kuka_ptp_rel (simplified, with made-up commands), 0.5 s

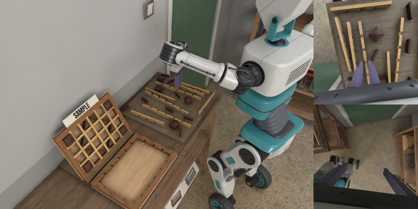R joints -2 116 33 122 -52 99 -137, 297 -326 317, 0 0 -100, 0 -100 0, 128. L joints 109 35 -126 99 -77 63 -103, 469 192 57, 0 0 -100, -35 94 0, 16. Torso joints 328. Base. Camera -425 1073 1070, 57 -46 -68, -63 -78 0

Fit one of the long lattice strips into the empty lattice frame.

R: PTP_REL {A1 0.08, A2 -0.14, A3 -0.06, A4 0.10, A5 -0.07, A6 0.03, A7 0.04}
L: PTP_REL {A1 -5.28, A2 0.24, A3 1.99, A4 -1.13, A5 -4.35, A6 -0.69, A7 1.20}
